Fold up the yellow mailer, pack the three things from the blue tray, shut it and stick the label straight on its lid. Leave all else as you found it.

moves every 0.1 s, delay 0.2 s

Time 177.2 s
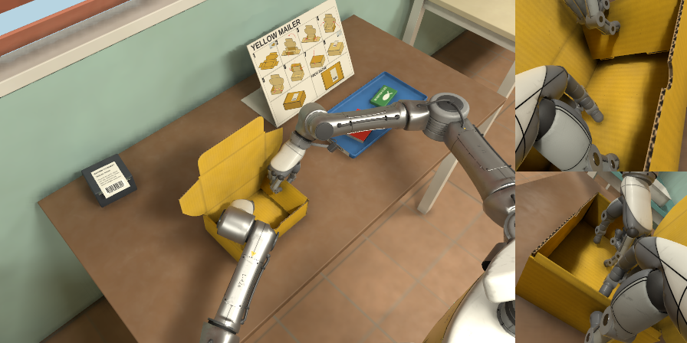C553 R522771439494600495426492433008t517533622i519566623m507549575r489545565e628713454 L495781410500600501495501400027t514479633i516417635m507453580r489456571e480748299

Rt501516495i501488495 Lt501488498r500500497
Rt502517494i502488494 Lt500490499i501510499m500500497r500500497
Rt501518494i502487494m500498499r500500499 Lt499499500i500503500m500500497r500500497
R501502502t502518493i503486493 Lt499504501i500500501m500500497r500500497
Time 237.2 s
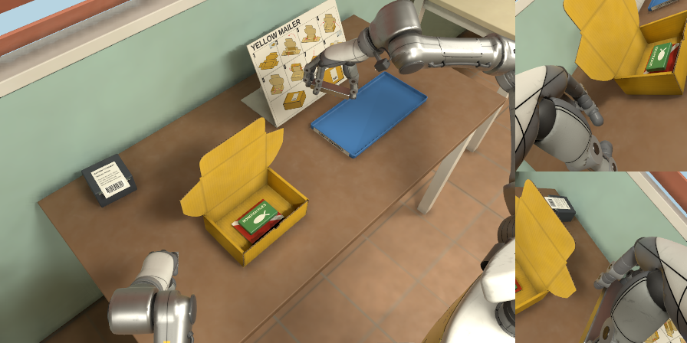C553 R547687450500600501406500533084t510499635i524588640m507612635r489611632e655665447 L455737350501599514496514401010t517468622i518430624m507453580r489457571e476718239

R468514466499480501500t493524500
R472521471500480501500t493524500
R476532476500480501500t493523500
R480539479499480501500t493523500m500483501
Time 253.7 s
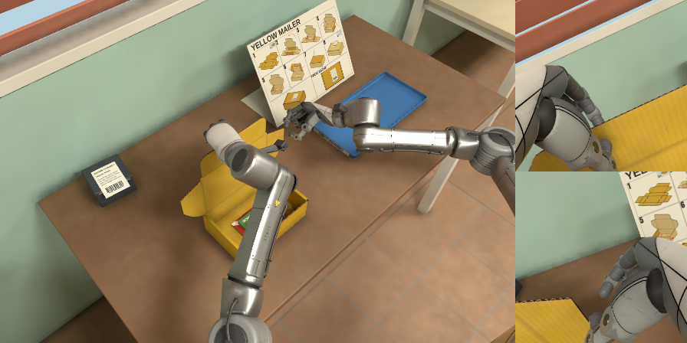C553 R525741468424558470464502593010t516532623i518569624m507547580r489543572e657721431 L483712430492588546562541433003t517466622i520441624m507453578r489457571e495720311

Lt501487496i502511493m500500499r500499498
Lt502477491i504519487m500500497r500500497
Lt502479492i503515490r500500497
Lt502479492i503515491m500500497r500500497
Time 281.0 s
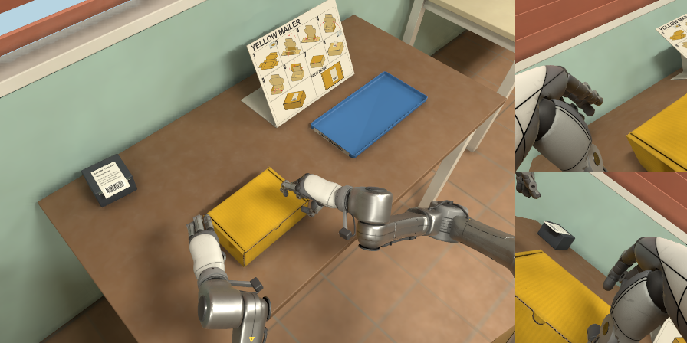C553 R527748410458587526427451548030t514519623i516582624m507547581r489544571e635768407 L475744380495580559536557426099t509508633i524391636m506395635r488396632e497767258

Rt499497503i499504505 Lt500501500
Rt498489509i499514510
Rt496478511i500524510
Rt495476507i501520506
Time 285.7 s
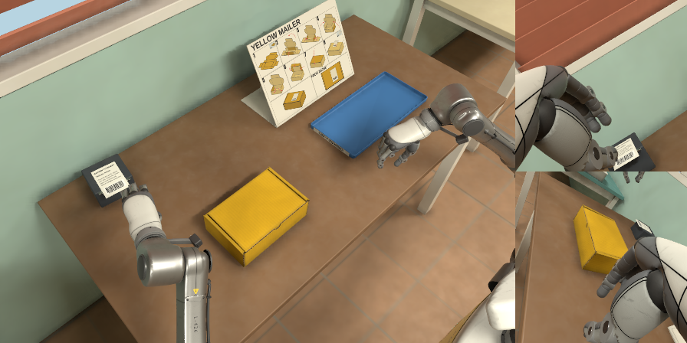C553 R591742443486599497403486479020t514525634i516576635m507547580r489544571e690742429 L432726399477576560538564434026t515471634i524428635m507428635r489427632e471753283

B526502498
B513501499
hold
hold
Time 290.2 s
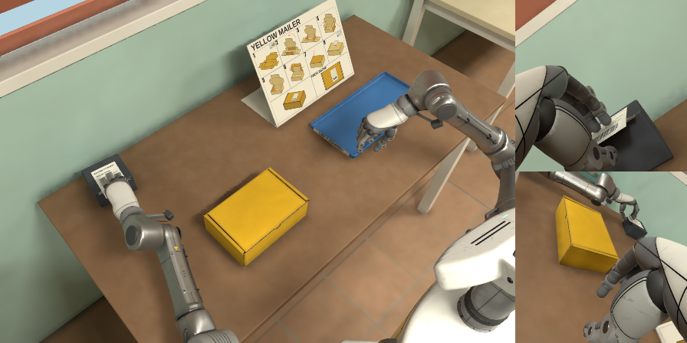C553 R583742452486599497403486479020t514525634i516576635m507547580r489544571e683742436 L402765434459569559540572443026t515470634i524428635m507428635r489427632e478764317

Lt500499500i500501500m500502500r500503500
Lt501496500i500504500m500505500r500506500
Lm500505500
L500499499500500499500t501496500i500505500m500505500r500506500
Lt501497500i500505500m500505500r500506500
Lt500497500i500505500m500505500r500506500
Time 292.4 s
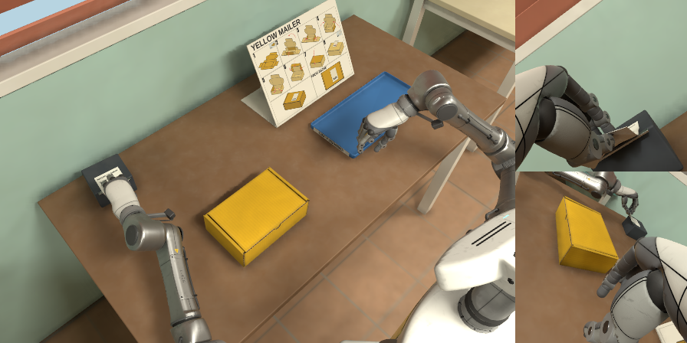C553 R583742452486599497403486479020t514525634i516576635m507547580r489544571e683742436 L405756429459569559540572443000t517457633i524445635m506444634r488448630e474763310

L502464495t499488496r500501500
L501476497t499490497i498506498
L500491498t498493498i499504499m500502500
Lt498493497m500502499
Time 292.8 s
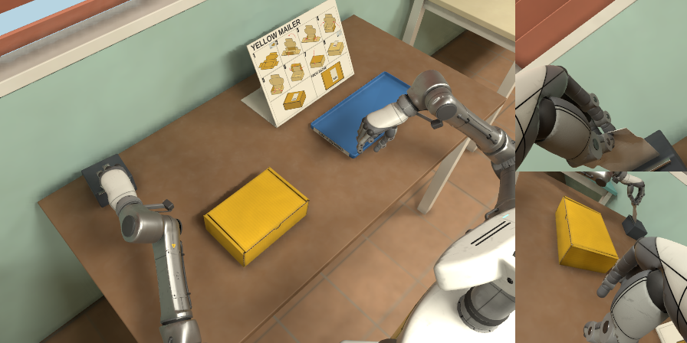C553 R583742452486599497403486479020t514525634i516576635m507547580r489544571e683742436 L406740427459569559540572443000t517456633i525445634m506444634r488447631e467755307

Lt498493497i499505498
L501498499t498492497i499506498m500503499 B499500500
Lt498491497 B491499500
Lt498491497i499505498 B477498501
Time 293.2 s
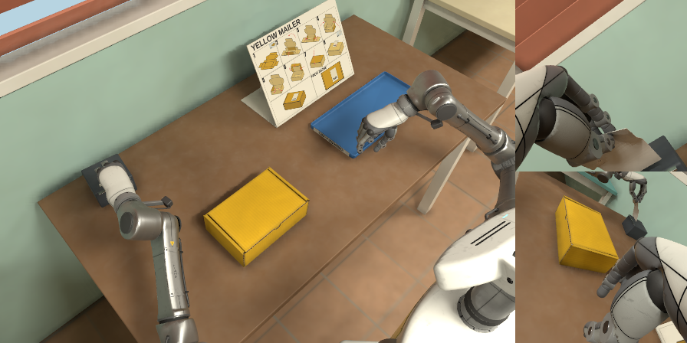C553 R583742452486599497403486479020t514525634i516576635m507547580r489544571e683742436 L406740427459570559540572443000t517457633i525445635m506444634r488448631e467755307

Lt498491497 B462497502
Lt498491497 B451496503
Lt498491497 B444495503
Lt498491497 B444495503
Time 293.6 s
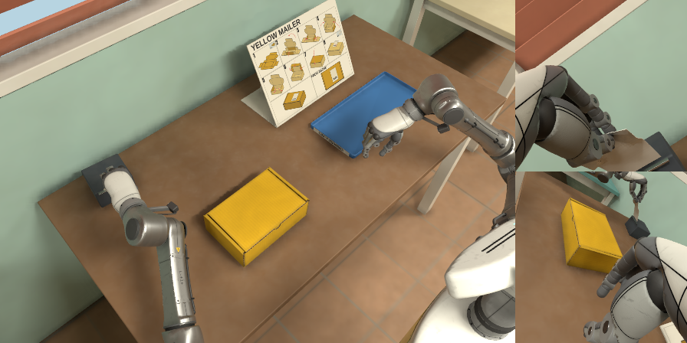C553 R590742444486599497403486479020t514525634i516576635m507547580r489544571e693742426 L414740419459570559540572443000t517457633i525445635m506444635r488448631e478755296

Lt498491497 B450496503
Lt498491497 B462497502
Lt497491497 B478498501
Lt497491497
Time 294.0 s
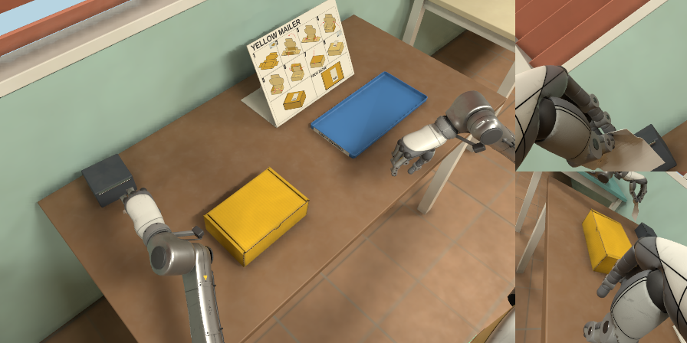C553 R606742428486599497404486478020t514525634i516576635m507547580r489544571e707742413 L430739402458569558541572444000t517457633i525445635m506444635r488448631e493755282

Lt497491497
Lt497491497
Lt497491497
Lt497491497
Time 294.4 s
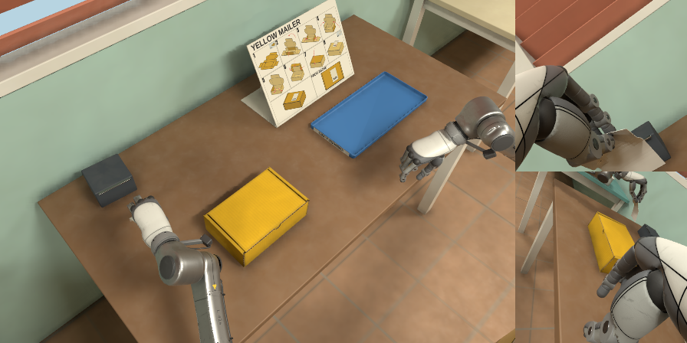C553 R607743427486599496403486478020t514525634i516576635m507547580r489544571e708742412 L431741400458570558541571443000t517457633i525445635m506444635r488448631e494755281

Lt497491497
Lt497491497m500503498
Lt496491497
Lt496491497
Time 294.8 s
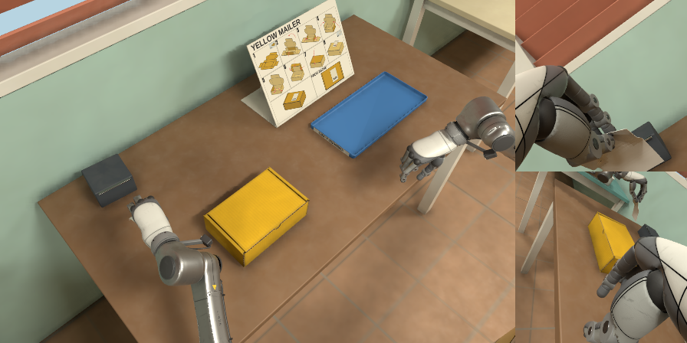C553 R608742426486599497404486478020t514525634i516576635m507547580r489544571e708742412 L432740400458570558541572444000t517457633i525445635m506444635r488448631e494755280

Lt496491497
R498499499 L502499499t496491497
R483500502500499499500 L517499502501499501500t496491497
R465501506501498498500 L534500506502498502500t496491497
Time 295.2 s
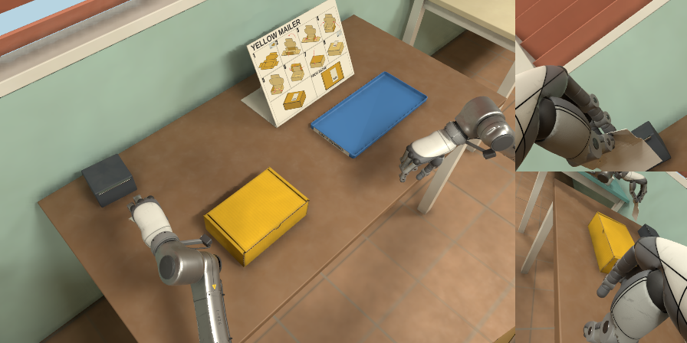C553 R608742427486599497404486478020t514525634i516576635m507547580r489544571e708742412 L432740400458570558541572444000t517457634i525445635m506445634r488448631e494755281

R455501508501498498500 L542501508502497502500t496490497
R453501508501498498500 L544500508502496502500t496489496i499506498
R454500508502498498500 L546499508502496502500t496487495i498507497m500504498
R454500507502498499500 L546499508503497502500t496487495i498508497r500501500e523519515
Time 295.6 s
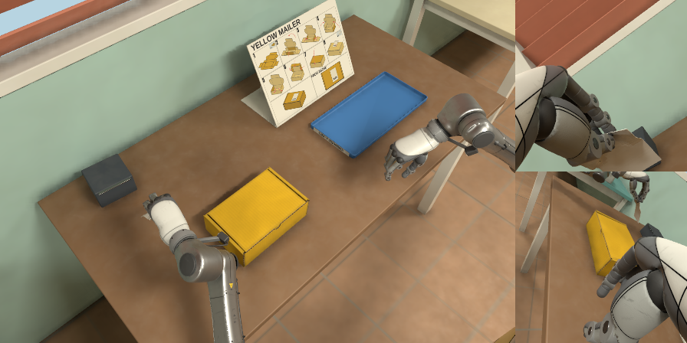C553 R596743429489599497404488476020t514525634i516576635m507547580r489544571e697740418 L443740402455568559541574446000t517457634i525445635m506445634r488448631e500762283

R454501507502498499500 L545500508503497502500t496487495
R453501507502498499500 L545500508502497502500t496487495
R453501508502498499500 L545500508502497502500t496487495
R453501507501497498500 L546500508502497502500t496487495r500501500
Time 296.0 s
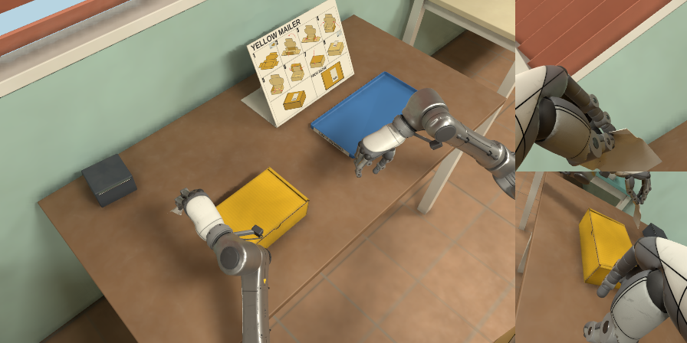C553 R574744434493600498404493472020t514525634i516576635m507547580r489544571e672738426 L464740406450564559541577452000t517457634i525445635m507445634r488449631e513773291

R453500507501497498500 L546499508502497502500t496487495e525511516
R453500508502498499500 L545499508502497502500t496487495e513503512
R453501507502498499500 L545499508502497502500t496487495r500501500e504497509
R453501507502498499500 L545499508503497502500t495487495e502495510
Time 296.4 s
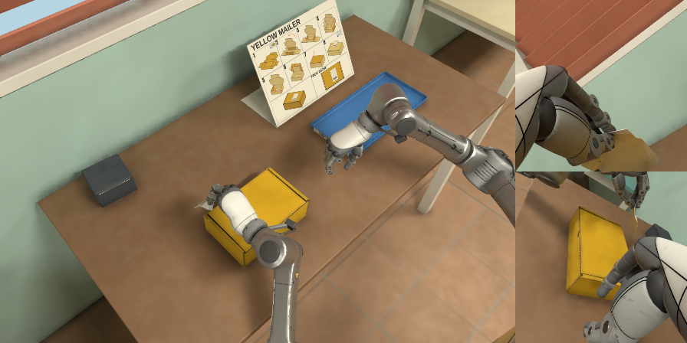C553 R557745437496600497405496469020t514525634i516576635m507547580r489544571e656736427 L480740410446561558541579455000t517457634i525445635m507445634r488449631e521777296

R453501507502498498500 L545500509502497502500t495487495e500492513
R456501507502498498500 L542500508502498502500t495487495e499490514
R470500504 L528499505501499501500t495487495e499492510
R488499500502500501500 L511499501t495487495e499496505
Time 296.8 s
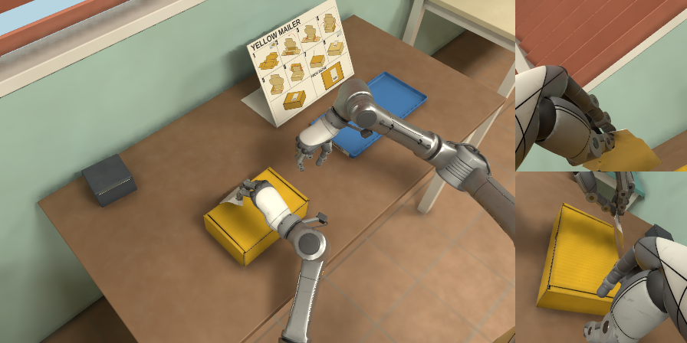C553 R536746441500600498406500465020t514525634i516576635m507547580r489544571e631728425 L502740414441556558540583460000t517457634i525445635m507445634r488450631e523775301

R499498499 Lt495489496i499506498
Lt495492497i499505498m499503499
Lt495492497
Lt495492497
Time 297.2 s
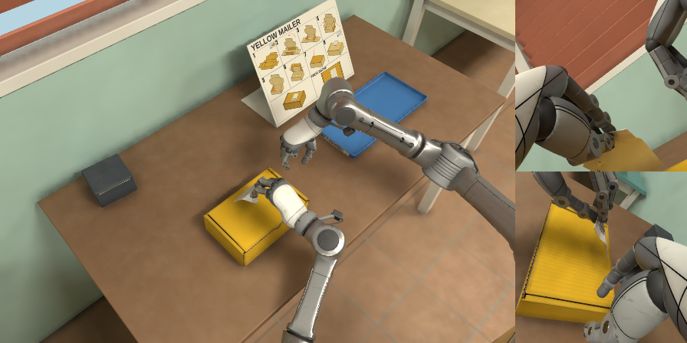C553 R531746442500600500407500465020t514525634i516576635m507547580r489544571e628727424 L506740415440556558540583461000t517457634i525445635m507445634r488450631e523774302

L498502499500502500500t495491497
L497508498500508500500t495491497
L496513497500511500500t495491497
L497512497501508500500t495490496
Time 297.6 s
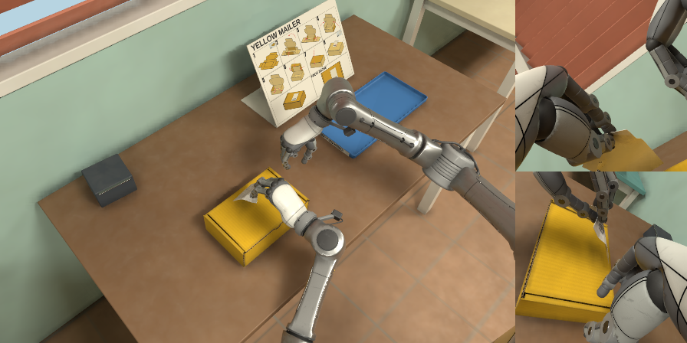C553 R530746442500600500406500465020t514525634i516576635m507547580r489544571e628728424 L506740415442556559539583460000t517457634i525445635m506445635r488450631e521774300

L500509497t495491496
L504509496500501500500t495491496
L506510494t495491497
L506510493t495491497
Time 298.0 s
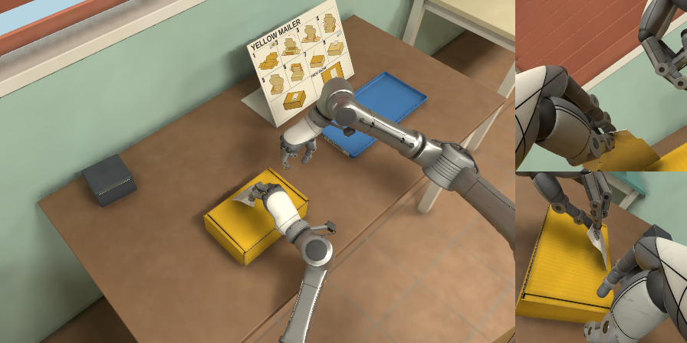C553 R530746442500600500406500465020t514525634i516576635m507547580r489544571e628728424 L505745415447556564535583457000t517457633i525445635m506445635r488450631e520777294

L505511493t495491497e502505493
L505511493t495491497e501504493
L505511493t495491497
L505511494t495491497
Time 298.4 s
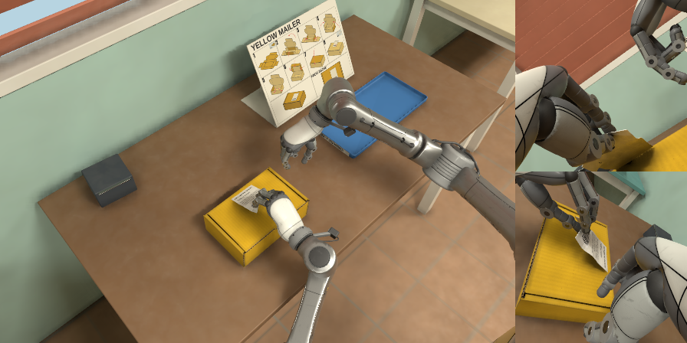C553 R530746442500600500406500465020t514525634i516576635m507547580r489544571e628728424 L508750412448556564535583457000t517457633i525445635m506445635r488450631e521779291

L505512495t495491497
L504511496t495491497
L503511496t495491497
L502510496t495491497
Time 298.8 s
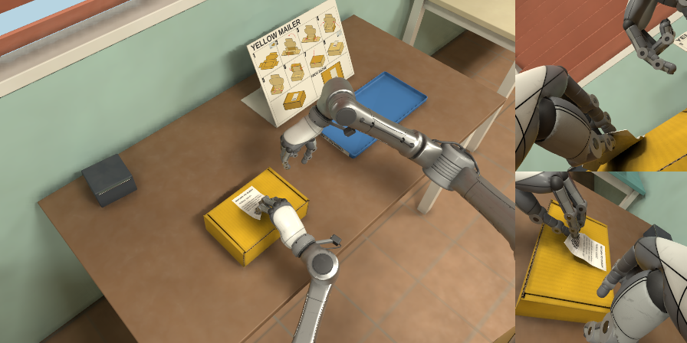C553 R530746442500600500406500465020t514525634i516576635m507547580r489544571e628728424 L510755410448556564535583457000t517457634i525445635m506445635r488450631e523782288

L502507497t495491497
Lt495491497
L500501499t495490496m500501499
Lt495490496
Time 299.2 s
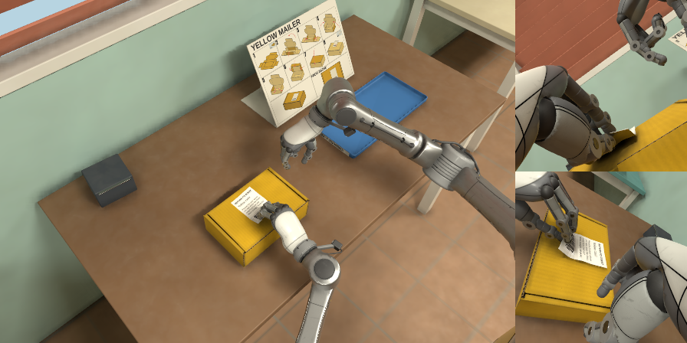C553 R530746442500600500406500465020t514525634i516576635m507547580r489544571e628728424 L511759409448556564535583457000t517458634i525445635m506446634r488449631e524784287

Lt495490496
L500499498500502500500t495490497
L501499496500505500500t495490497
L502499496500506499500t495490497r501502499
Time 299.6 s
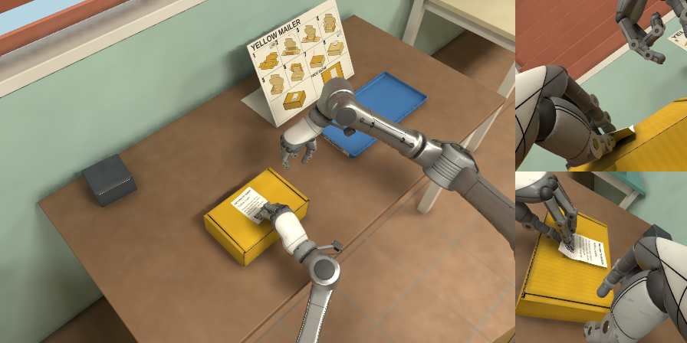C553 R530746442500600500406500465020t514525634i516576635m507547580r489544571e628728424 L511759409448556565535583457000t517458634i525445635m506446634r488449631e524784286

L502499497t495490496
Lt495490496m500501500
Lt495490496r500502499
Lt495490497
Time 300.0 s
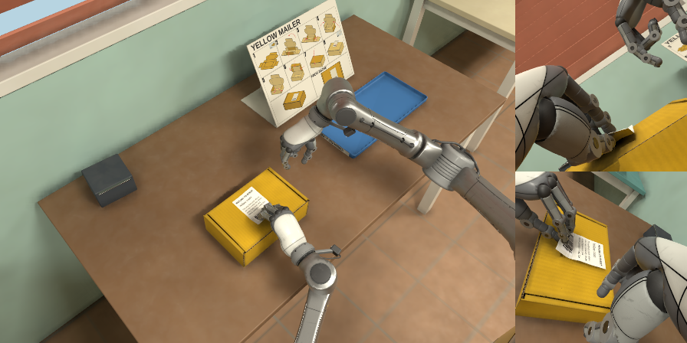C553 R530746442500600500406500465020t514525634i516576635m507547580r489544571e628728424 L511759409452556567533583454000t517457634i525444635m506445634r489449631e522783284

Lt495490497
R498500498 Lt495490497
R484503491 Lt495490496
R467507482 Lt495490496
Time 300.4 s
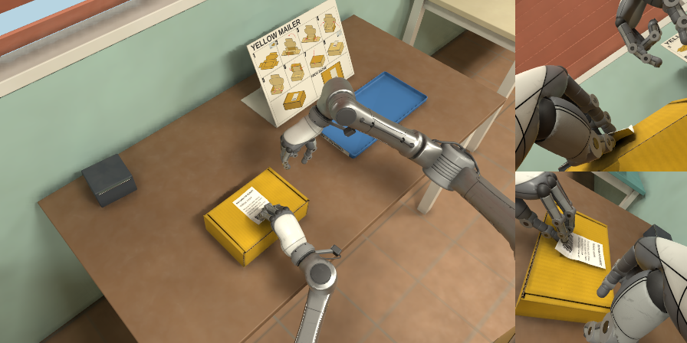C553 R530746442500600500406500465020t514525634i516576635m507547580r489544571e628728424 L511759409452556567533583454000t517457634i525444635m506445634r489450631e522783284

R457510476 Lt495490496
R455510476 Lt495490497
R456510476 Lt495490497
R458510477 Lt495490497
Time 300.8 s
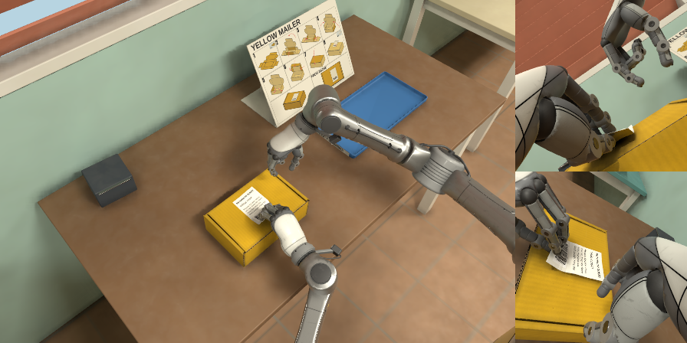C553 R517749435500600500407500464020t514525634i516576635m507547580r489544571e614727418 L511759409452556567533583454000t517458634i525444635m506445634r489450631e522783284

R465514478 Lt495490496
R473518481 Lt495490496
R483519486 Lt495490496
R490517491 Lt495490496
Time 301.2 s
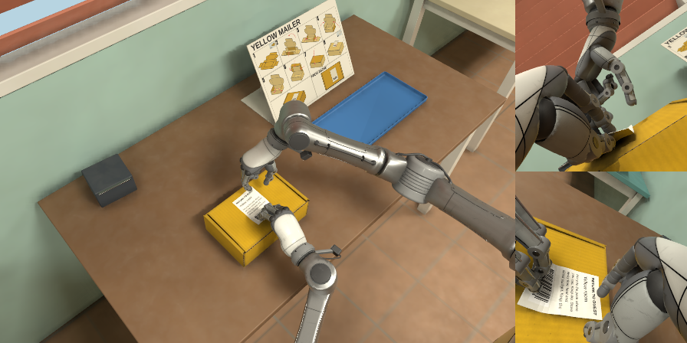C553 R500755427501600500407500464020t514525634i516576635m507547580r489544571e602726410 L511759409452556567533583454000t517457634i525444635m506445634r489450631e522783284

R497514495 Lt495490496
R500510497 Lt495490496r500502499
R501508499 Lt495490497
R501508499 Lt495489496i499506498
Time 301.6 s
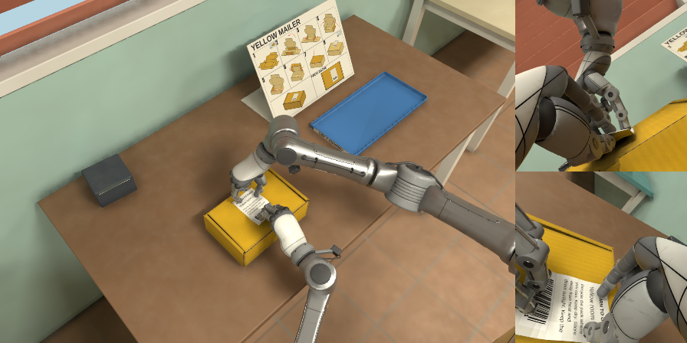C553 R496761424500600500407500465021t514524634i516576635m507547580r489544571e600728407 L511759409452556567533583454000t517458634i525445635m506445634r489450631e522783284

Lt495487496i499507498
Ri500502501 Lt495487495m500502499r500502499
Lt496490496i498505498
Rt500502500 L500499500t498496499i499502499m500501500r500501500
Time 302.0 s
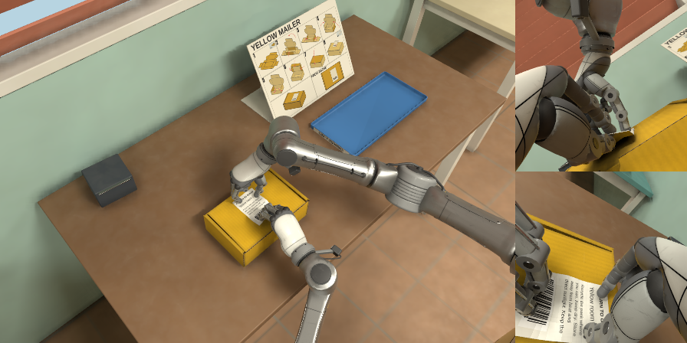C553 R496761424500600501406500465021t514524634i516575635m507547580r489544571e599728407 L511759408452556567533583454000t517457634i526445636m506445635r489450631e522783284

L500498499t500501500i500499500m500499500r500499500
Ri500503501 L500497499e496497500
Lt500501500i500498500m500499500r500498500
Rt501503499i500504500 L500497499t500501500m500498500
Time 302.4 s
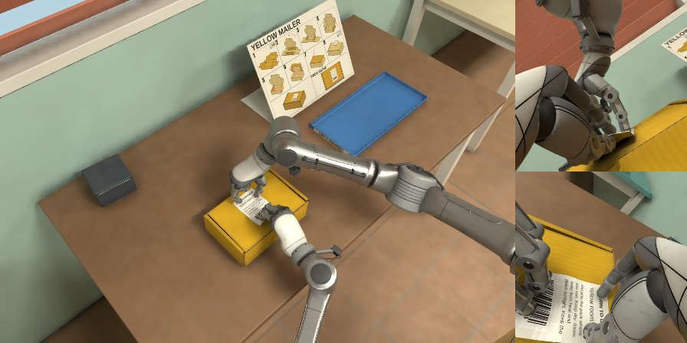C553 R496761424499600500406499465021t514524634i516575635m507547580r489544571e600728407 L511759408452556567533583454000t517459634i525444636m506444635r489449631e521783284

L500497499t500503500i500497500m500497500r500497500
L500496499t499506500i500493500m500493500r500493500
Rt500502500 Lt499507500i500493500m500493501r500491500
Rt500507499i500495500m500500499r500500499 L503497496t499507500r500491500
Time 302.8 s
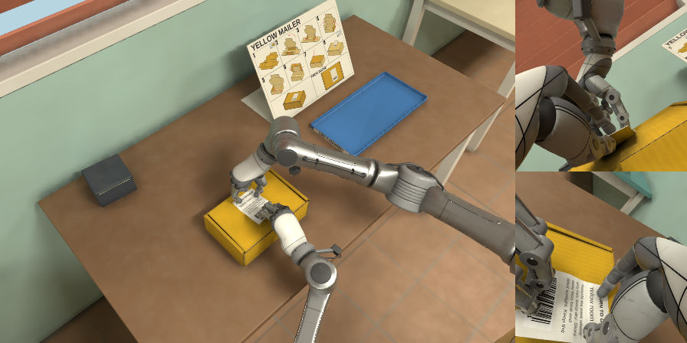C553 R496761424499600500406499465021t514524634i516576635m507547580r489544571e600728407 L511758409452556567533583454001t517460634i525443635m506443635r489447631e521782284

Rt501515497i501488498m500500496r500500497 L506497492r500493501
Rt502521495i503481495 L508497490t499504500
Rt501513497i502488497m500500497r500500497 L509497490
Rt499501501i500500501m500500497r500500497 L510497491t500501500r500499500
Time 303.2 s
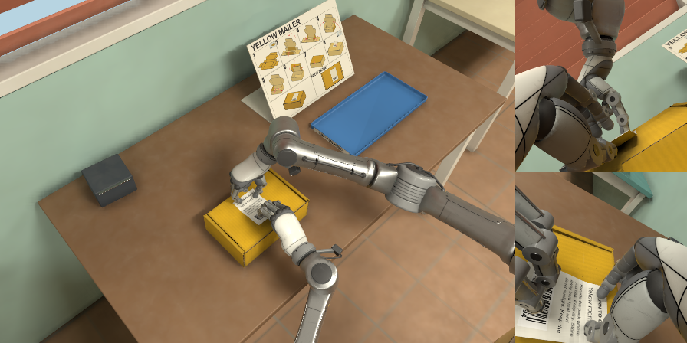C553 R496761423499600500407499464013t515530633i517571634m507547579r489544570e599728407 L512758408452556567533583454015t516467634i525436635m506436635r489437631e521783284

Rt497491503i498509503m500500497r500500497 L510497491t500499499
Rt497488504i498511504m500500497r500500497 L509498491t500497500
Rt497487503i498512503m500500497r500501497 L507499492t501496500
Rt497488503i498511503 L505500495t501496501
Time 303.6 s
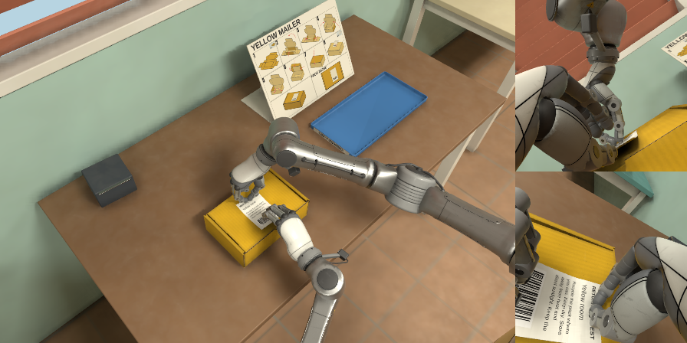C553 R496762423500600500407500464000t518543630i519559631m507547574r489544566e600729407 L515757404452556568533583455017t515469634i525436635m506436635r489435632e523785282

Ri499511503m500500499r500501500
Rt498491502m500500502r500500502 Lt500498500
Rt498491502i499509502m500500503r500500503
Rm500500504r500499503 L500499500
